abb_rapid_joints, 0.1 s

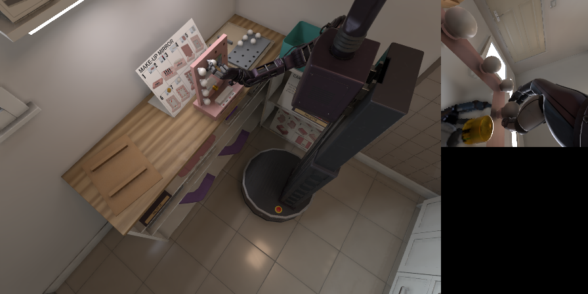R joints 21 31 -56 91 -142 -49 83, 504 -36 1078, 85 -1 52, -20 92 34, 26, tips 14 18 105, 20 57 105, 5 58 105, -8 36 47, -18 35 43. Torso joints 779. Base. Camera 74 592 1817, 24 -36 -90, -87 -50 -4
MoveAbsJ [21.2,31.2,-56.4,91.0,-141.6,-49.3,82.6], vmax, fine, tool0;
g_MoveTo 26.5;
Set_thumb [13.7,18.5,104.6];
Set_index [20.4,57.2,105.4];
Set_middle [5.3,57.9,105.3];
Set_ring [-8.2,35.9,46.8];
Set_little [-18.5,35.3,42.7];
Set_torso [779.2];
Set_base [0.0,0.0,0.0];

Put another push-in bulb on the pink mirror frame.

MoveAbsJ [21.0,31.5,-56.3,91.7,-141.3,-49.0,82.4], vmax, fine, tool0;
g_MoveTo 11.5;
Set_thumb [15.8,40.5,98.5];
Set_index [18.7,46.1,102.4];
Set_middle [4.8,48.1,101.3];
Set_ring [-8.3,35.8,46.7];
Set_little [-18.0,34.5,42.6];
